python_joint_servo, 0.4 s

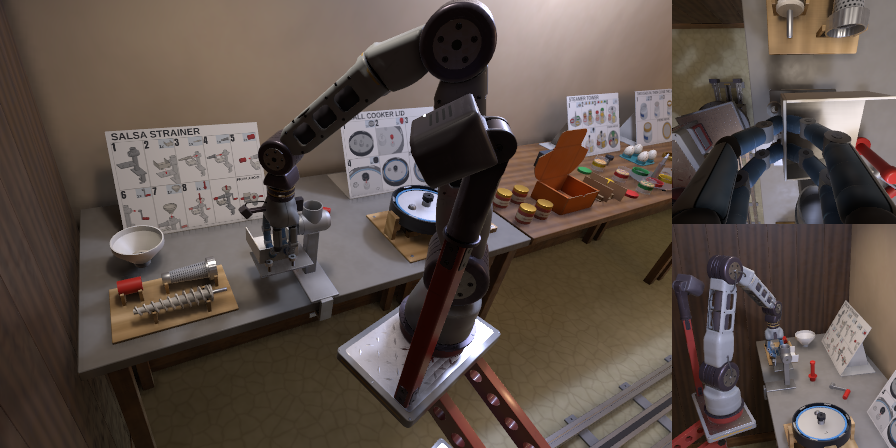R joints -31 9 128 0 42 45, 611 202 138, 1 0 -100, 97 -25 1, 0, tips 18 -6 145, 18 6 145, -18 6 146, -18 -6 146. Torso joints 429. Base. Camera 13 639 734, 57 -59 -57, -67 -74 10
arm.servo_j([-0.539, 0.165, 2.238, 0.000, 0.730, 0.791])
arm.gripper.move(0.000)
arm.move_thumb(0.018, -0.006, 0.145)
arm.move_index(0.018, 0.006, 0.145)
arm.move_middle(-0.018, 0.006, 0.146)
arm.move_ring(-0.018, -0.006, 0.146)
torso.move(0.429)
base.move(0.000, 0.000, 0.000)

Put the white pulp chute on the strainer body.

arm.servo_j([-0.574, 0.147, 2.290, -0.106, 0.645, 0.907])
arm.move_thumb(0.018, 0.025, 0.123)
arm.move_index(0.018, -0.036, 0.110)
arm.move_middle(-0.018, -0.037, 0.109)
arm.move_ring(-0.018, 0.037, 0.109)
